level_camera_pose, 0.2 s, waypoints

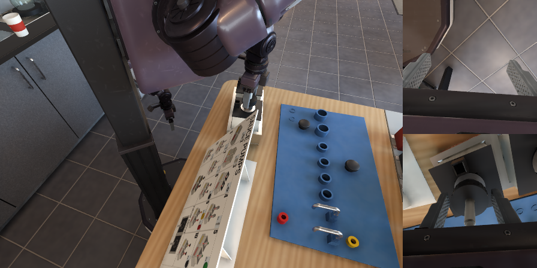R 152 516 565, 0 100 0, 49 0 87, 60. L -214 935 842, 0 100 0, -36 0 93, 110. Base. Camera 1478, -2 78 62, 100 3 0
R538629391500600500549500587060 L447734461500600500464500593110 B500500500

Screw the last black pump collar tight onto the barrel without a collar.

R538629391500600500527500596060
